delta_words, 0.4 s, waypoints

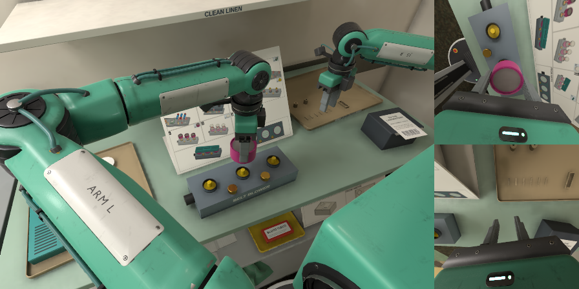R 336 490 663, 0 100 -1, 83 0 56, 34. L 50 461 457, -1 100 -1, 5 1 100, 67. Base. Camera 610, -3 70 71, 100 4 0

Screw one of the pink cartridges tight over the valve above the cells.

R right 0 tipaway 0 L right 88 down 25 away 29 ccw 8 close 5 B500500500
